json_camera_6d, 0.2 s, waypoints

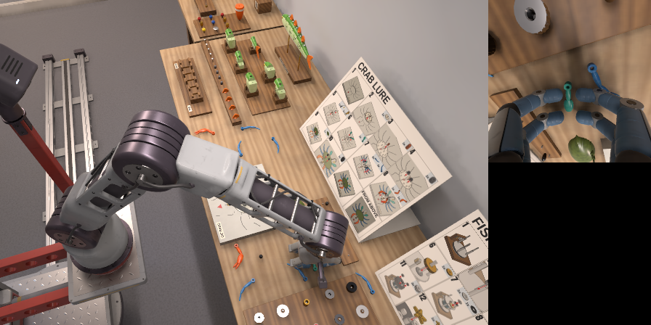R 180 251 960, 6 43 90, -100 7 3, 17, tips 18 -16 130, 18 16 129, -18 16 130, -18 -16 130. Camera 929, 1 -58 -82
{"arm": {"position": [0.180, 0.251, 0.960], "rotation": [0.047, 0.901, -0.432, -0.997, 0.066, 0.030], "gripper": 0.017, "thumb": [0.018, -0.016, 0.130], "index": [0.018, 0.016, 0.129], "middle": [-0.018, 0.016, 0.130], "ring": [-0.018, -0.016, 0.130]}}

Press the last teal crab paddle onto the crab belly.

{"arm": {"position": [0.180, 0.251, 0.959], "rotation": [0.049, 0.905, -0.422, -0.997, 0.069, 0.031], "gripper": 0.009, "thumb": [0.018, -0.012, 0.130], "index": [0.018, 0.011, 0.130], "middle": [-0.018, 0.012, 0.130], "ring": [-0.018, -0.012, 0.130]}}
